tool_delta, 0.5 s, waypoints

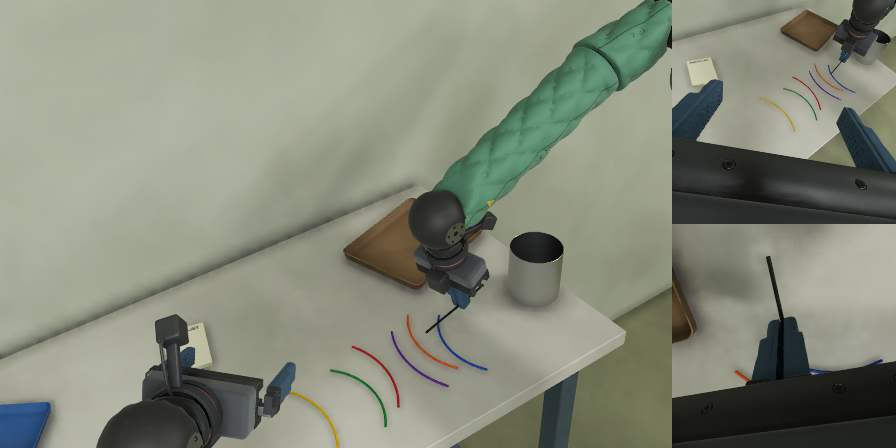R 137 834 934, 20 96 21, 72 0 -70, 3. L -166 596 580, 19 44 88, 97 5 -23, 110. Camera 884, -5 58 82, 100 9 0

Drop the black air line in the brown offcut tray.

R503499493500500500497 L500499501
